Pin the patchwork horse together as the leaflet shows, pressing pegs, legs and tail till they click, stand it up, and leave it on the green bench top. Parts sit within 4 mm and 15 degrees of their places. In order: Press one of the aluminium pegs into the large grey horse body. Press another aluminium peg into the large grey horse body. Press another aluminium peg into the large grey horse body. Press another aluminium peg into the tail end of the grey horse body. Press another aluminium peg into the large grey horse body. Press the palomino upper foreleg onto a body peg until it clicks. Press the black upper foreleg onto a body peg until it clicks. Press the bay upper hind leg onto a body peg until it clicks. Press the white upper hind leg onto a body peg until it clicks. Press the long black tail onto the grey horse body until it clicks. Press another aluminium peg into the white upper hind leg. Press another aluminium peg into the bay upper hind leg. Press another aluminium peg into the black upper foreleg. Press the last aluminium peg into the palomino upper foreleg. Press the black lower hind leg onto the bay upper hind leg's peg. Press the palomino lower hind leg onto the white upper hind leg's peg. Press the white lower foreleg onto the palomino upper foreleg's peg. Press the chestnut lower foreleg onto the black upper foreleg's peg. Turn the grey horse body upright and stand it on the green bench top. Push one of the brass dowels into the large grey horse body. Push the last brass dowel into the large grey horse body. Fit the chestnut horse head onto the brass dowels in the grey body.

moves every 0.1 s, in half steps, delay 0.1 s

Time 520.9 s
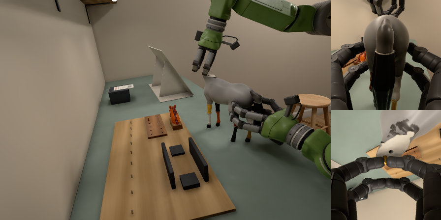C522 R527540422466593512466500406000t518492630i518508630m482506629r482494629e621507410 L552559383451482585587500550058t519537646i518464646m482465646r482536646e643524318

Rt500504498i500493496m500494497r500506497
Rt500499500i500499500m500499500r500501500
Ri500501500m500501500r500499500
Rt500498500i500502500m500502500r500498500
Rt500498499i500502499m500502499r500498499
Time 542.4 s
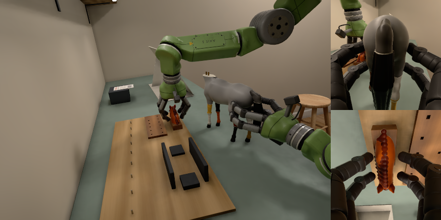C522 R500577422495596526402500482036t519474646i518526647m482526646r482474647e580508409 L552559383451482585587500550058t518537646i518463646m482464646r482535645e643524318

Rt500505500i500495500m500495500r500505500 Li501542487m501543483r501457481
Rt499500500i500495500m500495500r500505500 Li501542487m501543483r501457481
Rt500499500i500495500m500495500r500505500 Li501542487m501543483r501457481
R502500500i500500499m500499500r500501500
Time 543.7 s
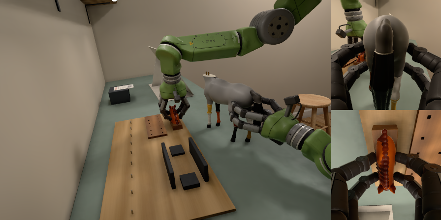C522 R500577422496597526402500482023t519480646i518520646m482519646r482482646e580508409 L552559383451482585587500550058t518537646i518463646m482464646r482535645e643524318

R502490500
R502484500
R502482500
R502482500
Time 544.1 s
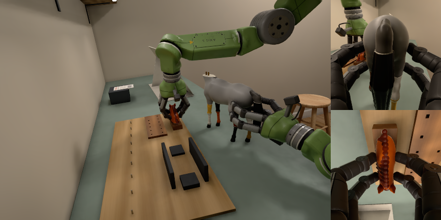C522 R500576422496597526402500482023t519480646i518520646m482519646r482482646e580508409 L552559383451482585587500550058t518537646i518463646m482464646r482535645e643524318

R502472500
R502460498
R502440498
R502420498
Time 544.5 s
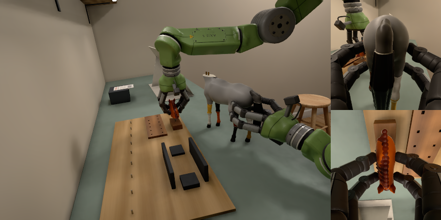C522 R500568422495597526402500482023t519480646i518520646m482519646r482482646e580506409 L552559383451482585587500550058t518537646i518463646m482464646r482535645e643524318

R504406500
R506396500500498500500
R518402497500494498500
R532412497500488498500e520468500 Le502502500
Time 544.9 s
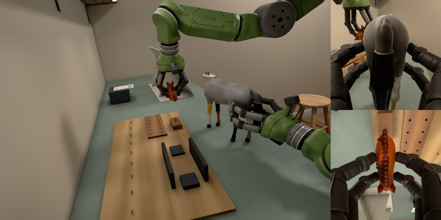C522 R501551422495597526402499481023t519480646i518520646m482519646r482482646e580503409 L552559383451482585587500550058t518537646i518463646m482464646r482535645e643524318

R556432496500480498500
R577448494500472500500
R577464494500472500500
R565476495502476498500
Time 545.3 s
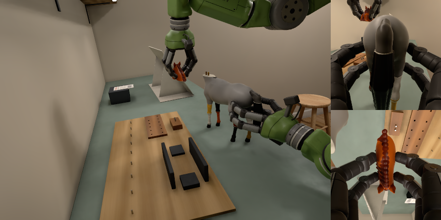C522 R511536421490597524405499468023t519480646i518520646m482519646r482482646e590499409 L552559383451482585587500550058t518537646i518463646m482464646r482535645e643524318

R546486496502484498500
R530492498500488498500
R518496499
R510498499500496498500
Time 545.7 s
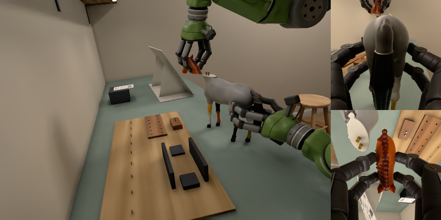C522 R521532421487596523411499455023t519480646i518520646m482519646r482482646e601499409 L552559383451482585587500550058t518537646i518463646m482464646r482535645e643524318

R508498499
hold
hold
hold
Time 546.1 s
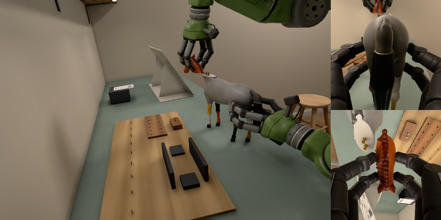C522 R523532420488597523412500453023t519480646i518520646m482519646r482482646e602499409 L552559383451482585587500550058t518537646i518463646m482464646r482535645e643524318

R512498501
R524498502498500500500
R536498501
R538498501498500500500
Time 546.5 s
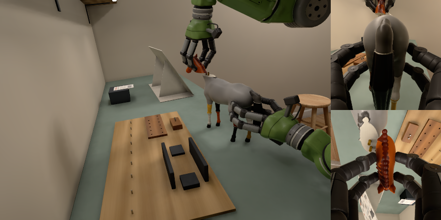C522 R526532421488597522412499453023t519480646i518520646m482519646r482482646e604499410 L552559383451482585587500550058t518537646i518463646m482464646r482535645e643524318

R532498503
R524500502
R514500501
R508500501
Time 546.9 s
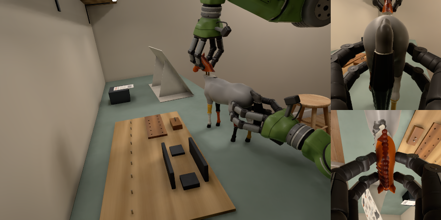C522 R532532421488597521412499453023t519480646i518520646m482519646r482482646e610500410 L552559383451482585587500550058t518537646i518463646m482464646r482535645e643524318

R504500500
R504502498
R502504498
R502504500
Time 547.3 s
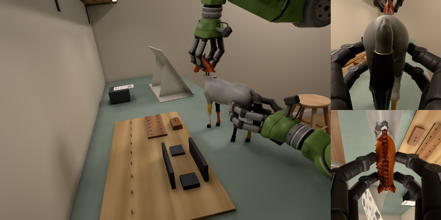C522 R532532421488597521412499453023t519480646i518520646m482519646r482482646e611500410 L552559383451482585587500550058t518537646i518463646m482464646r482535645e643524318

R502504500
R502504500
R502504500
R502506500
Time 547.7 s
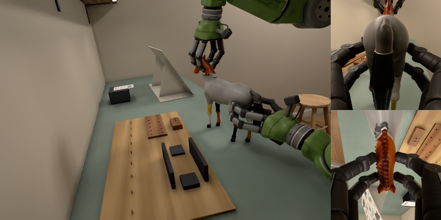C522 R532533421488597522412499453023t519480646i518520646m482519646r482482646e611501410 L552559383451482585587500550058t518537646i518463646m482464646r482535645e643524318

R502506500498500500500
hold
hold
R504502498
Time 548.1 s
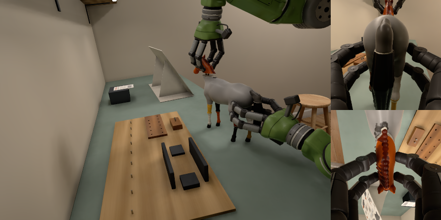C522 R532533421488597521412499453023t519480646i518520646m482519646r482482646e611501410 L552559383451482585586500550058t518537646i518463646m482464646r482535645e643524318

R504498498
R504496500
R504496500
hold
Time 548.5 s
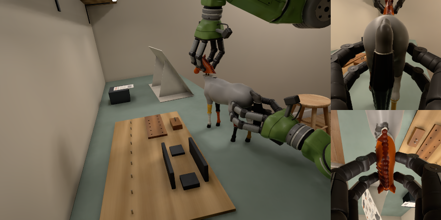C522 R532533421488597521412499453023t519480646i518520646m482519646r482482646e611501410 L552559383451482585587500550058t518537646i518463646m482464646r482535645e643524318

hold
hold
R502500500
R502504500
hold
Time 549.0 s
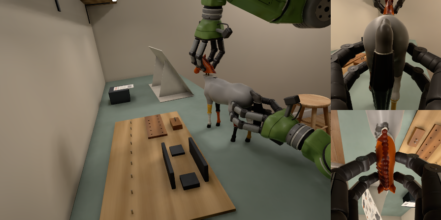C522 R532533421488597521412499453023t519480646i518520646m482519646r482482646e611500410 L552559383451482585587500550058t518537646i518463646m482464646r482535645e643524318

R504504498
R504506498
R502506500
hold
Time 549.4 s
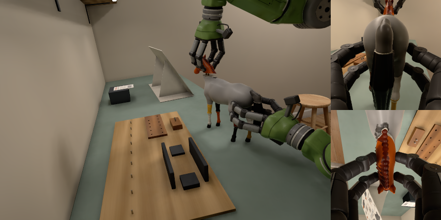C522 R532533421488597521412499453023t519480646i518520646m482519646r482482646e611501410 L552559383451482585586500550058t518537646i518463646m482464646r482535645e643524318

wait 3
R504504500
R504502500
R502500500
R500500500
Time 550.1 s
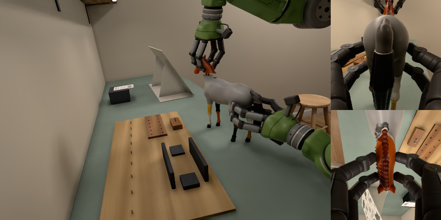C522 R532533421488597521412499453023t519480646i518520646m482519646r482482646e611501410 L552559383451482585586500550058t518537646i518463646m482464646r482535645e643524318

R502498502
R504498500
R504500500
R504502500
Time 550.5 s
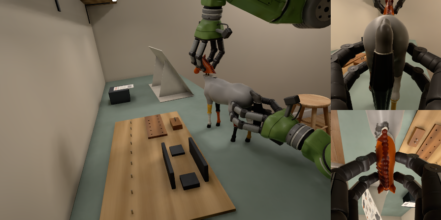C522 R532533421488597521412499453023t519480646i518520646m482519646r482482646e611501410 L552559383451482585587500550058t518537646i518463646m482464646r482535645e643524318

R504504500
hold
R502504498
hold
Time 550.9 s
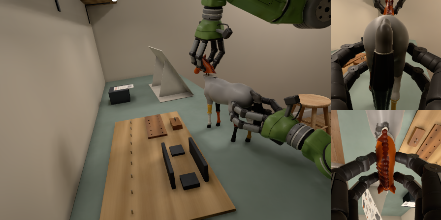C522 R532533421488597521412499453023t519480646i518520646m482519646r482482646e611501410 L552559383451482585587500550058t518537646i518463646m482464646r482535645e643524318

R502502498t500520492m501469484
R504502496
R502500496
R500498498
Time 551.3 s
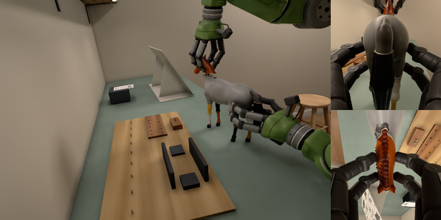C522 R532533421488597521412499453023t519480646i518520646m482519646r482482646e611501410 L552559383451482585586500550058t518537646i518463646m482464646r482535645e643524318

R498500502
R500498502
R500496502
R502500502
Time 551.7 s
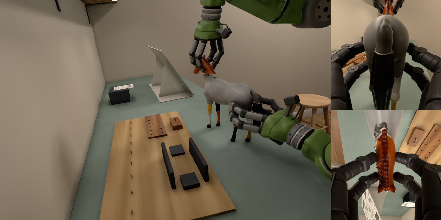C522 R532533421488597521412499453023t519480646i518519646m482519646r482482646e611501410 L552559383451482585587500550058t518537646i518463646m482464646r482535645e643524318

R502502500
R504504500
R504506500
R502506498
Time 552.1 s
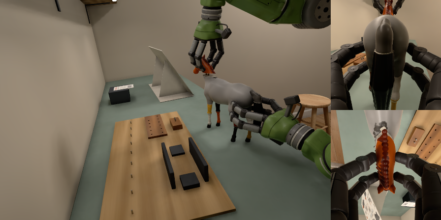C522 R532533421488597521412499453023t519480646i518520646m482519646r482482646e611501410 L552559383451482585587500550058t518537646i518463646m482464646r482535645e643524318

R502504498
R504502502
R506502504
hold
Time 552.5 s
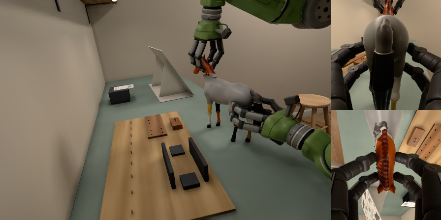C522 R532533421488597521412499453023t519480646i518520646m482519646r482482646e611501410 L552559383451482585587500550058t518537646i518463646m482464646r482535645e643524318

R506498502
R504500500
R504498500
R504496498
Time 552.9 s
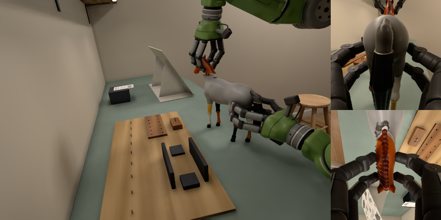C522 R532533422488597521412499453023t519480646i518519646m482519646r482482646e611501410 L552559383451482585587500550058t518537646i518463646m482464646r482535645e643524318

R502498498
R502502498
R502504500
R502506500
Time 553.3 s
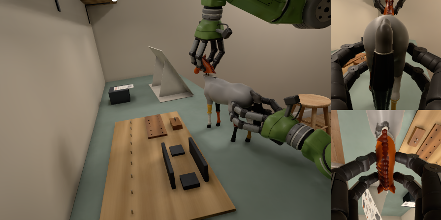C522 R532533421488597521412499453023t519480646i518519646m482519645r482482646e611501410 L552559383451482585587500550058t518537646i518463646m482464646r482535645e643524318

R502508500
R504506500
R508504499
R504502498
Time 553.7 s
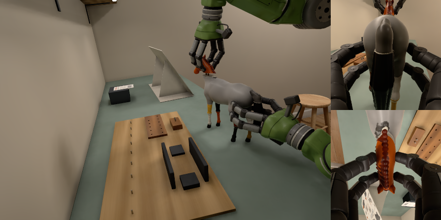C522 R532533421488597521412499453023t519480646i518520646m482519645r482482646e611501410 L552559383451482585586500550058t518537646i518463646m482464646r482535645e643524318

R500504500
hold
R502506500
R504506500
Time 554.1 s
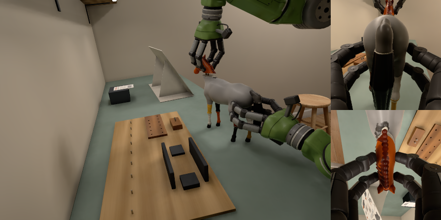C522 R532533421488597521412499453023t519480646i518519646m482519645r482482646e611501410 L552559383451482585586500550058t518537646i518463646m482464646r482535645e643524318

hold
R506504496
R504504498
hold
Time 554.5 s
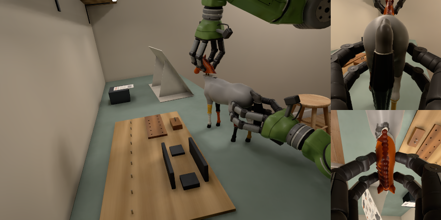C522 R532533421488597521412499453023t519480646i518519646m482519645r482482646e611501410 L552559383451482585586500550058t518537646i518463646m482464646r482535645e643524318

hold
hold
hold
R504504496
R504502494
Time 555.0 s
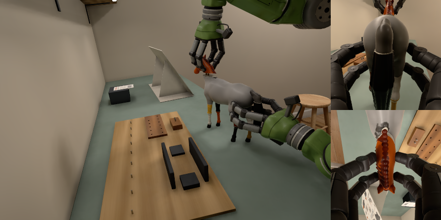C522 R532533421488597521412499453023t519480646i518519646m482519645r482482646e611501410 L552559383451482585586500550058t518537646i518463646m482464646r482535645e643524318

Ri501470486m501469484r501531484
R502500498
R502500496
R502502496
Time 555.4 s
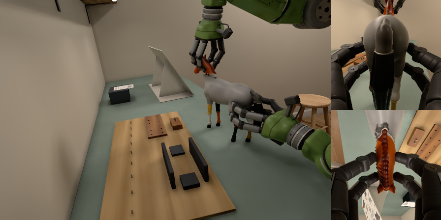C522 R532533421488597521412499453023t519480646i518519646m482519645r482482646e611501410 L552559383451482585586500550058t518537646i518463646m482464646r482535645e643524318

R502502500
R502504502
hold
R502506500
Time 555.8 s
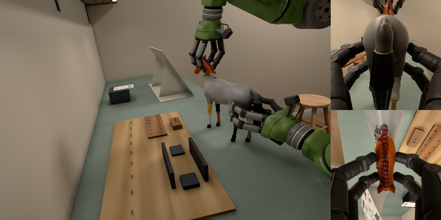C522 R532533420488597521412499453023t519480646i518519646m482519645r482482646e611501410 L552559383451482585586500550058t518537646i518463646m482464646r482535645e643524318

R502504502
R500502502
R500502500
R502504498
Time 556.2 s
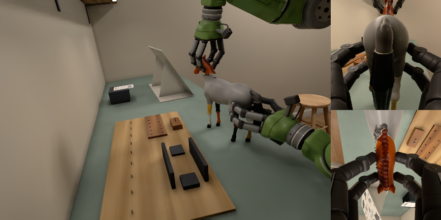C522 R532533420488597520412499453023t519480646i518519646m482519645r482482646e611501410 L552559383451482585586500550058t518537646i518463646m482464646r482535645e643524318

hold
R504506500
hold
R502504502
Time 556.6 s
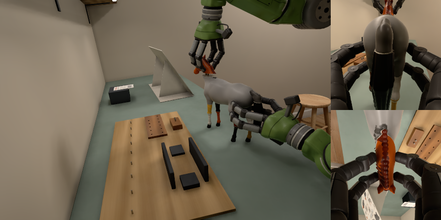C522 R532533420488597521412499453023t519480646i518519646m482519645r482482646e611501410 L552559383450482585586500550058t518537646i518463646m482464646r482535645e643524318

R498502504
R498502506
R502500504
R502498504
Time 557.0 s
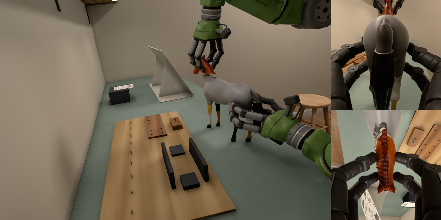C522 R531533421488597520412499453023t519480646i518519646m482519645r482482646e610501410 L552559383450482585586500550058t518537646i518463646m482464646r482535645e643524318

R502500504t499521492i501470487m501469485r501531484
Ri501470487m501469485r501531484
R504498502i501470487m501469485r501531484
R504500500i501470486m501469484r501531484
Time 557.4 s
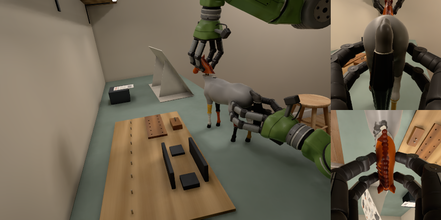C522 R531533421488597521412499453023t518480646i518519646m482519645r482482646e610501410 L552559383451482585586500550058t518537646i518463646m482464646r482535645e643524318

R502502500t500521491i501470486m501469484r501531484
R502504500i501470486m501469484r501531484
R502504500
R502504498
